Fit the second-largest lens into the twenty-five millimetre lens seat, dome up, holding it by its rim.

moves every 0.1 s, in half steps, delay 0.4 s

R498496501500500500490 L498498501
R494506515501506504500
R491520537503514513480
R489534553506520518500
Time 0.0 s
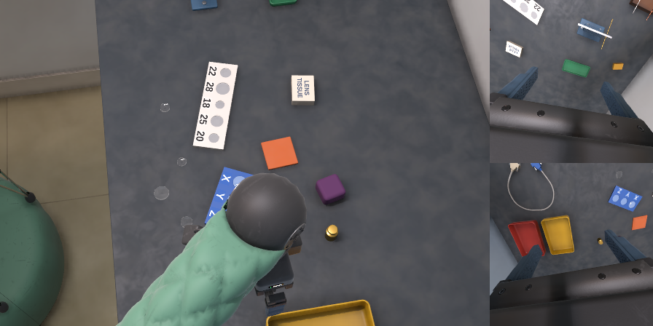C565 R507734315500600500478500597110e413703233 L505732483500600500478500597110e404726541

R489540563507524522490
R489542563507524522500 L496496501
R488542565507524522490
R487542565507526524500 L496496501
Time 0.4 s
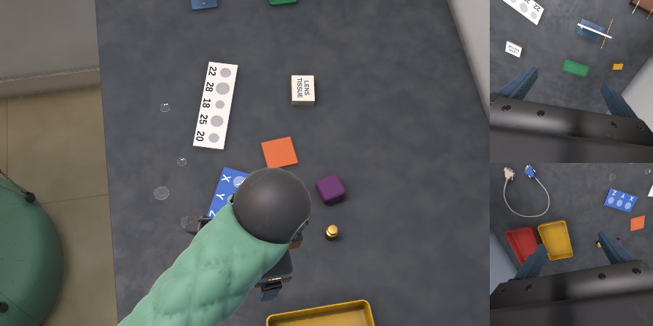C565 R506738322492600503487496599090e418707237 L505732483500600500478500597110e404726541

R487542565508526525491
R489542563509524523500
R489546563507526522490
R491546564507526522500
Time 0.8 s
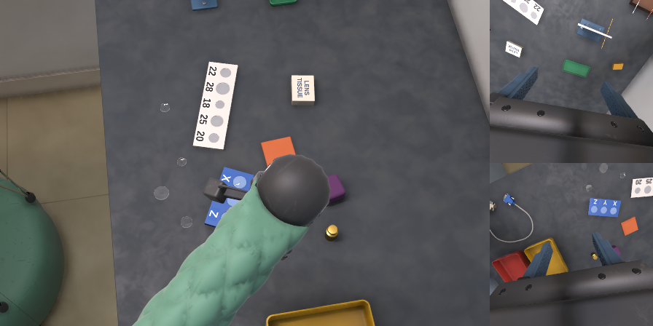C565 R504749336475596511508490599070e425714245 L505732483500600500478500597110e404726541

R491546562509526523490
R489546561509524523500
R490546557507524522490
R490548557507526522500
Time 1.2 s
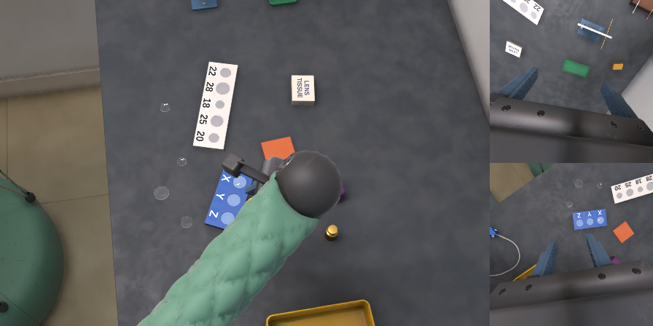C565 R502759350462590523529488595051e429722252 L505732483500600500478500597110e404726541

R490550559507526522500
R493552556507526522500e511542540
R491554553509526523500
R492558550509526523500
